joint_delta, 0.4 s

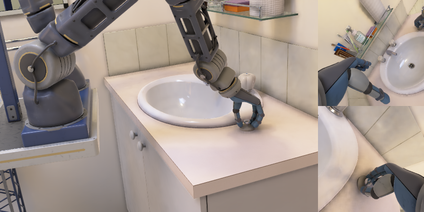R joints 24 49 29 116 37 -24 -51, 725 -128 864, 0 0 -100, 100 0 0, 22, tips 13 21 104, 18 55 105, 3 55 105, -10 55 102. L joints 6 -17 -33 124 20 43 -51, 487 316 1209, 0 0 -100, -100 0 0, 81, tips 13 10 103, 18 -89 104, 3 -89 105, -11 -90 102. Torso joints 574. Camera 358 -1109 1316, 11 93 -35, 98 -15 -9

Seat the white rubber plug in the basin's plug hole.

R500509500497494495503478t500505500i500492500m500492500r500492500 L500501500499500500500500
